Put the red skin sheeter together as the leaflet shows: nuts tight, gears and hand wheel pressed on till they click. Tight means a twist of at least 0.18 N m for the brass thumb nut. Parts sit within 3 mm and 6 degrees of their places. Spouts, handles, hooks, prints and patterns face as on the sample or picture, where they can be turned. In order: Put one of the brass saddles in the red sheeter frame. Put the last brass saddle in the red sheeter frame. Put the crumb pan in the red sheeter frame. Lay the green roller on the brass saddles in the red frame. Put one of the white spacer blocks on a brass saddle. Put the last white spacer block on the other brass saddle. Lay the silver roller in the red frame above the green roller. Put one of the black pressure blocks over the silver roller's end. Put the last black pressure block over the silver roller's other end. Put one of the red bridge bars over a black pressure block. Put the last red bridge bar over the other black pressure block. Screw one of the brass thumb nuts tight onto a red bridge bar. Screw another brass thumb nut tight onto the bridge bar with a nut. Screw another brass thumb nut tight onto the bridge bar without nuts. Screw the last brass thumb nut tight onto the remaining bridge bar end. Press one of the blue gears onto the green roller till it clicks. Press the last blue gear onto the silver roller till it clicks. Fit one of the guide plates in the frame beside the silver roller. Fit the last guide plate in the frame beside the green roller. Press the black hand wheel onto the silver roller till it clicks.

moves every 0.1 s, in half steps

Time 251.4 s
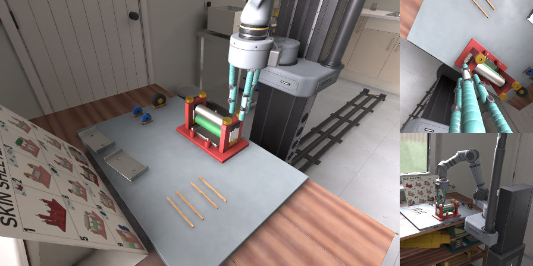C536 R529579386500600501421501439034e542477436

R500500500500412500500
R500500500500430500479
R500500500500456500500
R500500500500478500500
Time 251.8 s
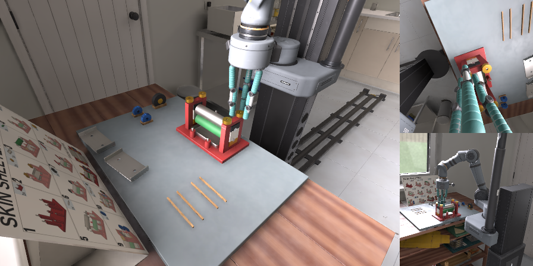C536 R529579386500600501463501407027e542477436

hold
hold
R500500500500528500500
R500500500500556500500
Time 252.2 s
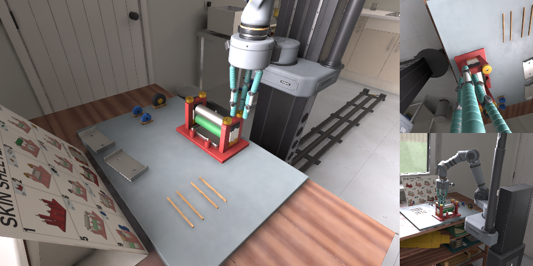C536 R529579386500600501459501409025e542477436

R500500500500580500500
R500500500500598500500
R500500500500606500500
R500500500500606500500
